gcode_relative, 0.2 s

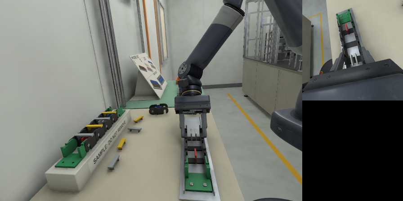R 482 -17 911, 20 63 -75, 95 -30 0, 54. Base. Camera 641 441 1179, -8 -95 -30, -99 12 -11

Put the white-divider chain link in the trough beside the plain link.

G91 G1 X1.0 Y-0.2 Z6.7 A0.1 B0.1 C0.0 S65.5
